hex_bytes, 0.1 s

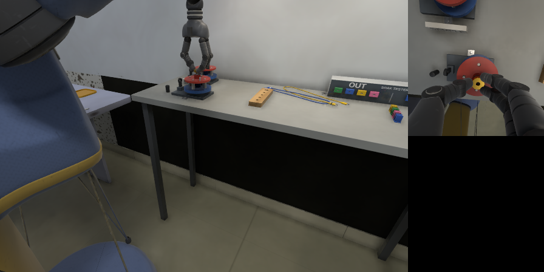R -35 182 923, -1 100 0, 89 1 -46, 14, tips 0 -18 175, 15 18 177, -15 19 178. Base. Camera 1152, -1 48 87, 100 2 0

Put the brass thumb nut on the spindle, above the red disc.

8078077FD7F77FAA6EFF1800800800800800800800800800800800800
